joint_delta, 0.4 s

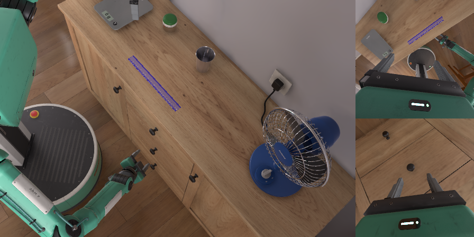R joints 57 34 -113 83 -135 -4 -130, 539 -55 158, 29 74 -60, -63 62 46, 66. L joints 146 41 -118 97 131 -98 49, 507 231 838, 0 0 -100, 0 -100 0, 110. Torso joints 507. Camera 654 -589 1714, 2 44 -90, 99 9 6

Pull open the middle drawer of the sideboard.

R464464497420502428506500
